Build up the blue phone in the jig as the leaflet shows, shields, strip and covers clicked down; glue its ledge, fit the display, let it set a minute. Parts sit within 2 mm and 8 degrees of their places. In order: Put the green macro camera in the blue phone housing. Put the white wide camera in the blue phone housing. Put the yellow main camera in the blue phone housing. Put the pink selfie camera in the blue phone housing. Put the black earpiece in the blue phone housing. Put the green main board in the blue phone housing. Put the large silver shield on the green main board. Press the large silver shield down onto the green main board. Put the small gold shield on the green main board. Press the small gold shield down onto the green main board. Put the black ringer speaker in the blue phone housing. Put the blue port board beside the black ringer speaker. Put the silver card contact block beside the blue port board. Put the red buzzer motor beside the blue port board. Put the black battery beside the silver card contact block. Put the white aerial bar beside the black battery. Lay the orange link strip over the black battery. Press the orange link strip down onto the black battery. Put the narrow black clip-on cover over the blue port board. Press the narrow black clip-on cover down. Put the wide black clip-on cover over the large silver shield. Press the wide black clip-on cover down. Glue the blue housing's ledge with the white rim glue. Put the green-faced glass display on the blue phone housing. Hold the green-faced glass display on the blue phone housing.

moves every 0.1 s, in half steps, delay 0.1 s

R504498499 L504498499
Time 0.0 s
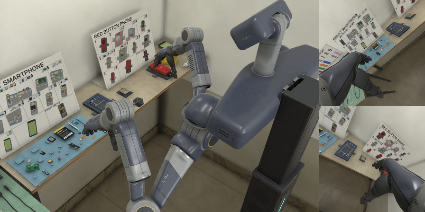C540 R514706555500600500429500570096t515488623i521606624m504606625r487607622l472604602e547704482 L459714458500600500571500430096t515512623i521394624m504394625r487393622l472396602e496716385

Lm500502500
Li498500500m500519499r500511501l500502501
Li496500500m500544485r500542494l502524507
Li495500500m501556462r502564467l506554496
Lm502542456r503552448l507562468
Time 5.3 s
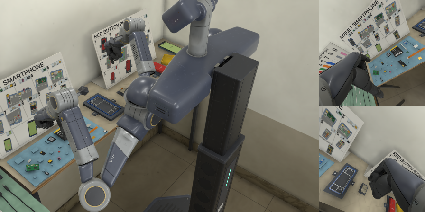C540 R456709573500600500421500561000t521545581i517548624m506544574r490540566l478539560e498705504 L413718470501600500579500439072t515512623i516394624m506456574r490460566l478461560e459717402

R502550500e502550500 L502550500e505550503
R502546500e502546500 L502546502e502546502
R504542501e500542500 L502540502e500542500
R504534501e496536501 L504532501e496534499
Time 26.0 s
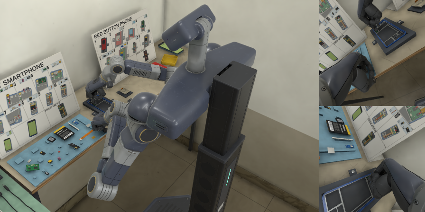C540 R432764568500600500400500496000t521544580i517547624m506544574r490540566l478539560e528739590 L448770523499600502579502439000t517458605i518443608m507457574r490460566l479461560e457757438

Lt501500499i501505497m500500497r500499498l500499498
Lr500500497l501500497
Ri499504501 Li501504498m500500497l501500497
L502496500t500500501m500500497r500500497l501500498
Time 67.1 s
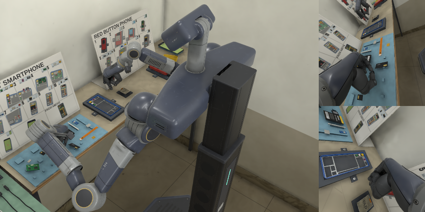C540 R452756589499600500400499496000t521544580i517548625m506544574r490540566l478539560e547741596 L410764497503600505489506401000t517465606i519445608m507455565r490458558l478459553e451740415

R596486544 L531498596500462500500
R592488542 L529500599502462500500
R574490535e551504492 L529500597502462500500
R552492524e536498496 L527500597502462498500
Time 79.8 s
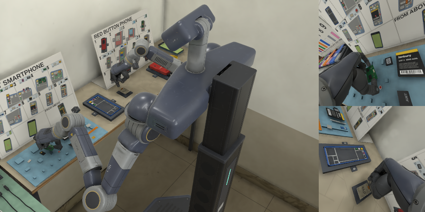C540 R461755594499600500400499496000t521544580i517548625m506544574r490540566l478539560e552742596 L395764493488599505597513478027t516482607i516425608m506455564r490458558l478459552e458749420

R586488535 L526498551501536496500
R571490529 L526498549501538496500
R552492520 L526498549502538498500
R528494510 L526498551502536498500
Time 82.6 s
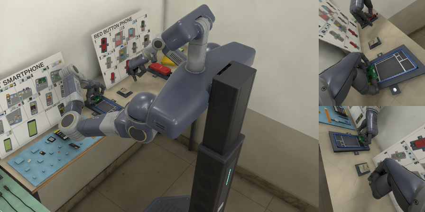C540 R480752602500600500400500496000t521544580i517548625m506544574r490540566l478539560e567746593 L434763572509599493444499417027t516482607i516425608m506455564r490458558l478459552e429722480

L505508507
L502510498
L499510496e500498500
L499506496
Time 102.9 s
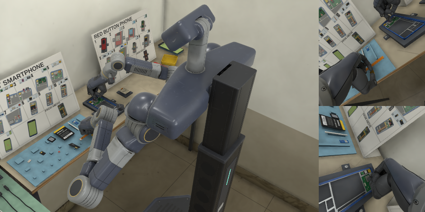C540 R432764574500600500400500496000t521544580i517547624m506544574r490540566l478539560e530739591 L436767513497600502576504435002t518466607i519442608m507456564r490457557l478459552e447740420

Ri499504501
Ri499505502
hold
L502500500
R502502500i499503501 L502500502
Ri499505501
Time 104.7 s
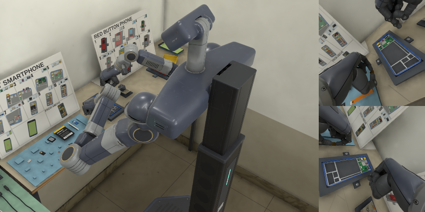C540 R449756584499600500400499496000t521544580i517548625m506544574r490540566l478539560e542740596 L436764544496600500578503437002t518466607i519442608m507456564r490457557l478459552e433738453

R591486549 L497500600500496502500
R589486549 L497498600501498504500
R589486549 L497498598501498504500e510468590
R577488543 L497500585500496502500
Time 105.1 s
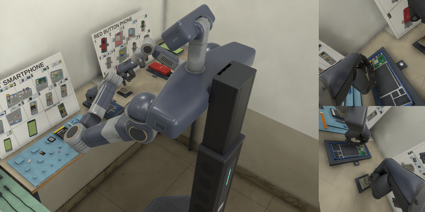C540 R471753597499600500400499496000t521544580i517547624m506544574r490540566l478539560e561745594 L435764568495600499580503439002t518466607i519442608m507456564r490457557l478459552e434731480

R559490531e542500498 L498498565
R535494517 L498502537t501495497i500503499
R515496506 L498508512
L498512500
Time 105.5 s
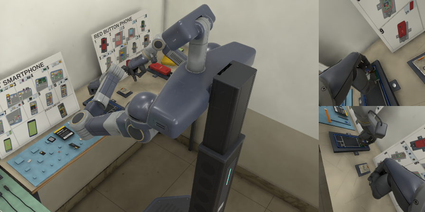C540 R480752602499600500400499496000t521544580i517547624m506544574r490540566l478539560e567745593 L435765578495600498580503440002t518466606i518442608m507456564r490457557l478459552e436728488

L499512496
L499508496
hold
hold
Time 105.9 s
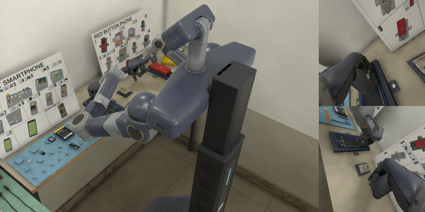C540 R480752602500600500400500496000t521544580i517547624m506544574r490540566l478539560e567745594 L435767578494600499580504440002t518465606i518442609m507456564r490457557l478459552e436729488

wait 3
L499498496
Lt500497499i501504498
hold
hold
L499504496
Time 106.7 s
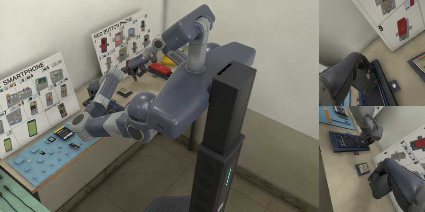C540 R480752602500600500400500496000t521544580i517547624m506544574r490540566l478539560e567745594 L435767578494600499580504440002t518466606i518442608m507456564r490457557l478459552e436729488

L499506496500498500500
L499504496
hold
Lt500499500i500501500
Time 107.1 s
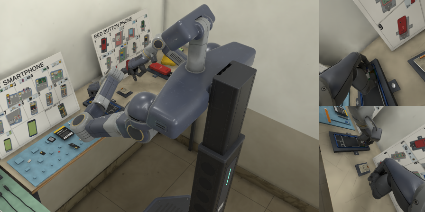C540 R480752602500600500400500496000t521544580i517547624m506544574r490540566l478539560e567745594 L434768578494600499581504441002t518466606i519442608m507456564r490457557l478459552e437730487

Lt500501500i500499500
Lt500503500i500498500
Lt500504501i500496500
Lt500502500
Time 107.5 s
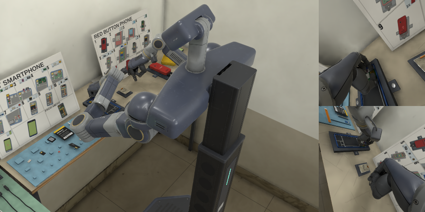C540 R480752602500600500400500496000t521544580i517547624m506544574r490540566l478539560e567745594 L434768578494600499581504441003t518466606i519441608m507456564r490457557l478459552e437730487

hold
hold
Lt500501500i499498500
L502490498
R497500494 L499480494t500503500i499494500m500500501r500500501l500500501
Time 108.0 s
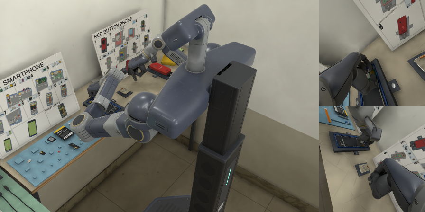C540 R480752602500600500400500496000t521544580i517547624m506544574r490540566l478539560e567745594 L434768578494600499581504441007t518469606i518438608m507456564r490457557l478459552e437730487

R478504487 L492478475t499507501i499493500m500501505r500500503l500501504
R452506477 L482484450500498500500m500500506r500500504l500501503e482502460
R426510465 L470492424500496498500t499504500m500500506r500502506e477510433
R408514456 L463496405500496498500i500499499m500500505r500501503l501501503e480520412
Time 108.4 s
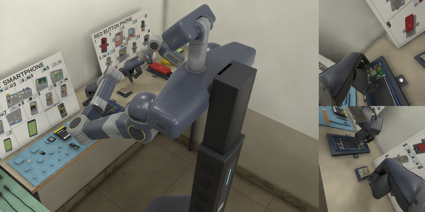C540 R472753599500600500400500496000t521544580i517547624m506544574r490540566l478539560e563745594 L432764571494600499581504442017t517475607i517431608m507456569r490458560l478460555e434730483

R402514453 L460498397500496498500r500500502e487522403
R402514453 L460500397500496498500r500500502l501501503e493520402
R404514454 L456500400500496498500m500500501l500500502e501518401
R406514456 L452498402499496496500e507514404
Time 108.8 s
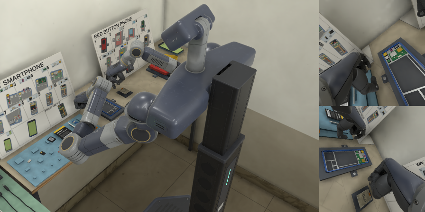C540 R451757589501600500400501496000t521544580i517547624m506544574r490540566l478539560e548741597 L423764549496600499583503444017t517476607i517430607m507456573r490459564l479461558e431734463

R423512463 L445498405499494496500r500501501e514510407
R445510474 L439500408500494498500r500501501l500500501e517506412
R474504486 L436498413500496498500e520502420
L432498415500496498500e521500428
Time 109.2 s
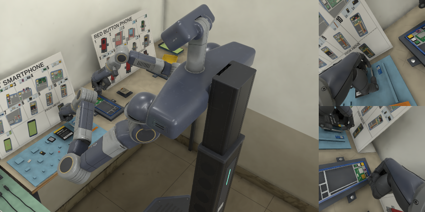C540 R436760582501600500400501496000t521544580i517547624m506544574r490540566l478539560e534737595 L410764528498600499585501448017t517476607i517430607m507456574r490460566l479461559e434737442

R502498500 L431498418500494498500e522496436
L433500423e520494446
L444504438500496500500e518496459
L461506455
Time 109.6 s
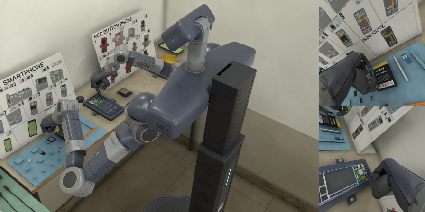C540 R436759582500600500400500496000t521544580i517547624m506544574r490540566l478539560e533737595 L395764511499600499587500450017t517476607i517430607m507456574r490460566l478461560e439736427

L480504477500498500500
L497500492
hold
L504498499500500500500
hold
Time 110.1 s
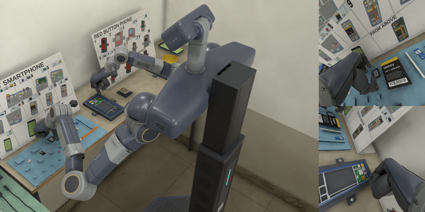C540 R436759582500600500400500496000t521544580i517547624m506544574r490540566l478539560e533737595 L391765507500600500587500451017t517476607i517430607m507456574r490460566l478461560e442736423

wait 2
R502498502 L503498504
R503500504
L502498502
hold
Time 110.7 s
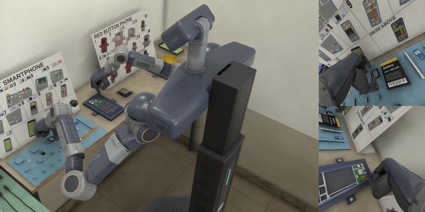C540 R436760582500600500400500496000t521544580i517547624m506544574r490540566l478539560e533737595 L391765507500600500587500451017t517476607i517430607m507456574r490460566l478461560e441736424

R504498499
hold
R503502493 L504504501
R503512483 L505512503
R503516479 L505518505
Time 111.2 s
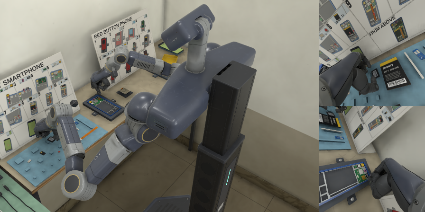C540 R436760581500600500400500496000t521544580i517547624m506544574r490540566l478539560e533737595 L392766508500600500587500451017t517476607i517430607m507456574r490460566l478461560e441737424

R502514488 L505518503
R504510497 L504514501
R502508500 L502508500
R502504500 L502504500
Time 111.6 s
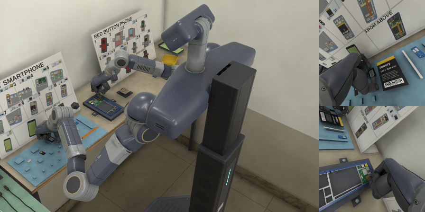C540 R436763579500600500400500496000t521544580i517547624m506544574r490540566l478539560e534739593 L392770508500600500587500451017t517476607i517430607m507456574r490460566l478461560e443739424

hold
hold
Lt500496500i500504500
Lt500495500i500505500
Ri500502500
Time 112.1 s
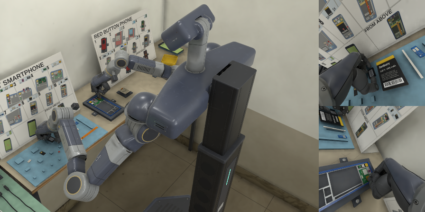C540 R436764579500600500400500496000t521544580i517547624m506544574r490540566l478539560e534740593 L392770508500600500587500451017t517475607i517431607m507456574r490460566l478461560e443739424

Lt500501500i500501500
L502500500t500499499i500503499m500500499r500500499l500500499
Lt501498498i501504498m500500497r500500497l501500497
Ri499502501
L504494499t501496499i501504499m500500497r500500497l501499497
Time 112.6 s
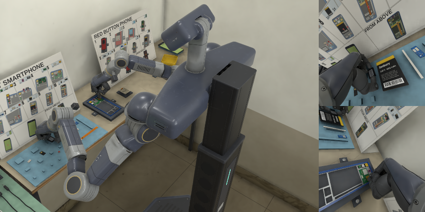C540 R436764579500600500400500496000t521544580i518546624m506544574r490540566l478539560e534740593 L392770508500600500587500451014t517474607i517433608m507456573r490460565l479461559e443739424

R502500502 L504488499t500496499m500500497r500500497l501500497
R502506502 L502482500m500500497
R502512500 L502482502m500500497r500500497l500500498
R502516500 L502486502
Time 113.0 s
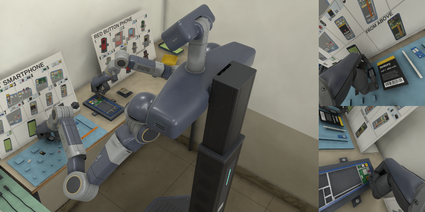C540 R436764579500600500400500496000t521544580i517547624m506544574r490540566l478539560e534740593 L392768508500600500587500451014t518474607i518433608m507456569r490460561l479461555e443738424

R504520499 Lm500500497r500499498l500499498
hold
hold
R506510499i499504501 Lm500499499r499499499l500499499
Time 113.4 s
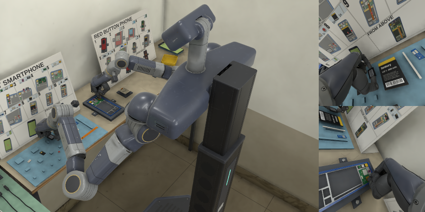C540 R435764579498600500400498496000t521544580i518545624m506544574r490540566l478539560e534740593 L392767508500600500587500451014t517474607i518433608m507456565r491459559l479460553e442738425

R506502499
hold
R504502499i499503501 L502498500
hold
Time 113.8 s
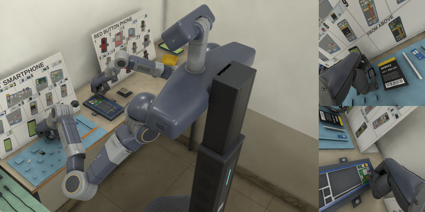C540 R436764579500600500400500496000t521544580i517547624m506544574r490540566l478539560e534740593 L392767508500600500587500451014t517474607i518433608m507455565r490459558l479459552e442738424

Ri499503501
R502500500 L504498501500502500500
R502490500 L516490510500512500500
R504480501 L527480520500524500500e490484498
R519474507i500498500 L538482524500532498500e488482498
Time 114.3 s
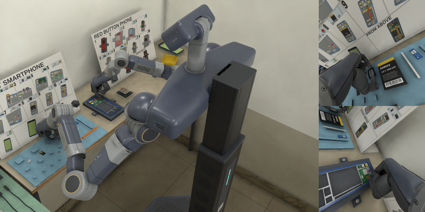C540 R436763579500600500400500496000t521544580i517549625m506544574r490540566l478539560e534740593 L393766509500600500585500448014t517474607i518433608m507455565r490459558l479459552e442737424

R537476517i501497499 L545490529498536498500
R559478529 L545494531498536500500
R575482537i500499500e559510513 L546498533500536500500
R583484542i499501501e566510510 L545500531500534498500
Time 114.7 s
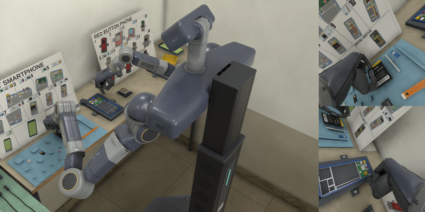C540 R443758583500600500400500496000t521544580i518547624m506544574r490540566l478539560e539740595 L402764515500600498570499428014t517474607i518433608m507455565r490459558l479459552e439735424

R585486541e567514504 L545498531498534498500
R585486541e564514498 L545498531498536500500
R585486539e562512494 L547500531500536500500
R583486540e560508493 L547500531500536498500
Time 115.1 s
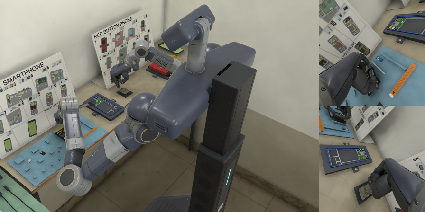C540 R461755592499600500400499496000t521544580i517547624m506544574r490540566l478539560e554743596 L411764522500600497548497412014t517474607i518433608m507455565r490459558l479459552e437733427

R579486538e553506492 L545500531500534498500
R561490531e540504494 L543498532498534498500
R544492522 L545498531498536500500
R522496511 L545500531500536500500
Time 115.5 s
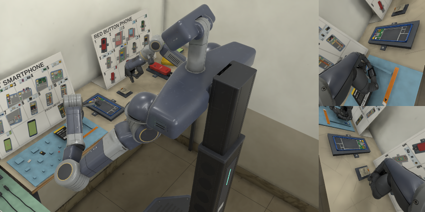C540 R477752600499600500400499496000t521544580i517547624m506544574r490540566l478539560e566745594 L421764530500600496523496403014t517474607i518433608m507455565r490459558l479459552e434732431

L545500531500534498500
R502498498 L543498530500534498500
R502498498 L545500529498536500500e483486537
L545500531498536500500e484486539
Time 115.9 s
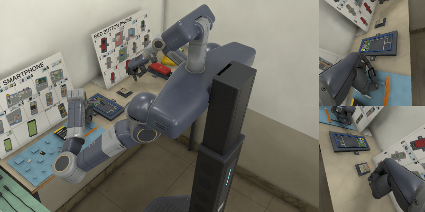C540 R480752601500600500400500496000t521544580i517547624m506544574r490540566l478539560e567745593 L431764537500600495496495400014t517474607i518433608m507455565r490459558l479459552e431731438

L545498531500534498500e486490543
L545498531500534498500
L545500529500536500500
L545500529500536500500
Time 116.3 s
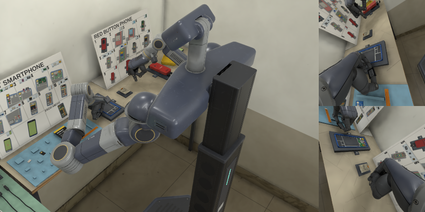C540 R480752601500600500400500496000t521544580i517547624m506544574r490540566l478539560e567745593 L442764545498600494467494406014t517474607i518433608m507455565r490459558l479459552e428728450

L545500529498534498500
L543498528498532498500
L536500525500526500500
L520506513500516500500
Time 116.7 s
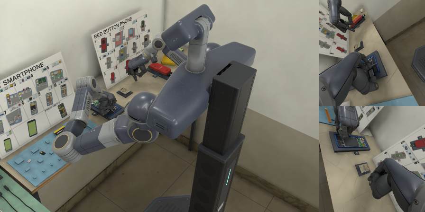C540 R480752601500600500400500496000t521544580i517547624m506544574r490540566l478539560e567745593 L450764551498600493446493416014t517474607i518433608m507455565r490459558l479459552e427727459

L507510503
L502512498
L501510496e500500498
L499506496
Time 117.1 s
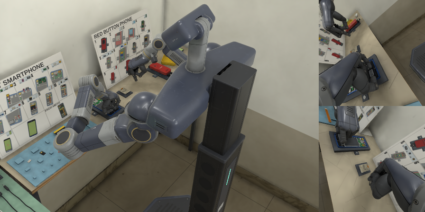C540 R480752601500600500400500496000t521544580i517547624m506544574r490540566l478539560e567745593 L452766553497600493440493420014t517474607i518433608m507455565r490459558l479459552e427727462

L500500498
hold
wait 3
L499500496
R499498496
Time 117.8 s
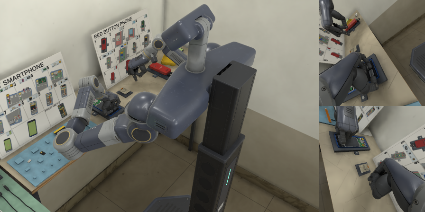C540 R480752601500600500400500496000t521544580i517547624m506544574r490540566l478539560e567745593 L452767552497600493441493420014t517474607i518433608m507455565r490459558l479459552e427727461

hold
hold
hold
L502502498
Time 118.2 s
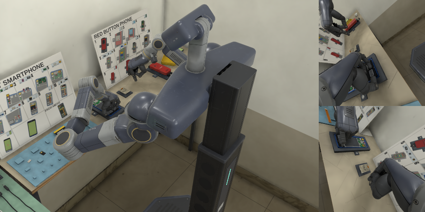C540 R480752601500600500400500496000t521544580i517547624m506544574r490540566l478539560e567745593 L452767552497600493441493420014t517474607i518433608m507455565r490459558l479459552e427727461

L502504498500502500500
hold
Lt500497499
Lt500499500i500501500
Lt500501500i500499500
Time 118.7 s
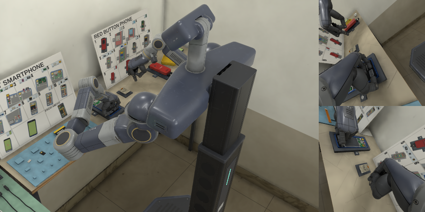C540 R480752601500600500400500496000t521544580i517547624m506544574r490540566l478539560e567745593 L452768552497600493440493420015t517474607i518433608m507455565r490459558l479459552e427727461

Lt500502500i500498500
hold
Lt500501500m500501504r500500502l500501502
Lt499501500i499498500m500500506l500501504
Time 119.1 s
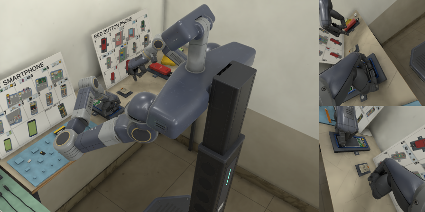C540 R480752601500600500400500496000t521544580i517547624m506544574r490540566l478539560e567745593 L452767552497600493440493420017t517475607i518432608m507455565r490459558l479459552e427727461

L502490498m500501507r500501506l500501503
R499500496 L500482498500498500500m500500505
R491502481 L489482494500484500500m500501504r500501505l500500502
R478504461 L476490488502472500500r500500502
